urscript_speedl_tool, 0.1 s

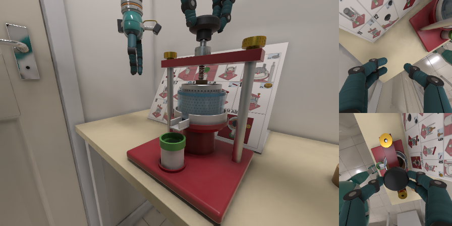R 64 -102 276, 1 100 0, 82 -1 57, 47, tips 0 -32 145, 12 32 146, -12 32 147. L -108 -28 431, -1 100 -1, 13 -1 -99, 35, tips 0 27 146, 12 -26 147, -12 -26 147. Base. Head 34 15. Camera 174, 0 26 97, 100 0 0

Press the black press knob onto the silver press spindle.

speedl(in_tool([-0.003, -0.001, 0.020, 0.00, 0.00, 0.00]), a=5) # right
rq_move(190) # right
set_thumb([0.000, 0.000, 0.000]) # right
set_index([0.000, 0.000, 0.000]) # right
set_middle([0.000, 0.000, 0.000]) # right
speedl(in_tool([0.000, 0.000, 0.000, 0.00, 0.00, 0.00]), a=5) # left
rq_move(184) # left
set_thumb([0.000, 0.000, 0.000]) # left
set_index([0.000, 0.000, 0.000]) # left
set_middle([0.000, 0.000, 0.000]) # left
set_base([0.000, 0.000, 0.00])
set_head([0.00, 0.00])
